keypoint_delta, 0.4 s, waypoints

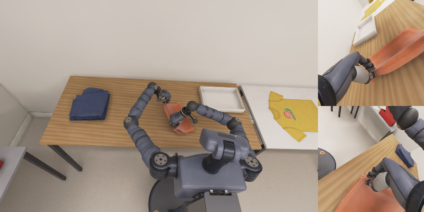R 186 1044 597, 2 100 0, -95 2 -30, 1, tips 15 32 124, 21 49 125, 4 48 126, -13 48 122, -28 49 109. L 124 1044 820, 5 100 1, -96 5 -29, 3, tips 18 -37 124, 23 -55 126, 5 -55 126, -13 -47 121, -28 -49 109. Base. Camera 1152, 5 80 60, 100 -7 0

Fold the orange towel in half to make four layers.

R497504499496500498504499501t505540481i496477489m501487493r500500500l500500500 L498504500504500500495500498t503462479i496521489m500514493r500500500l500500500
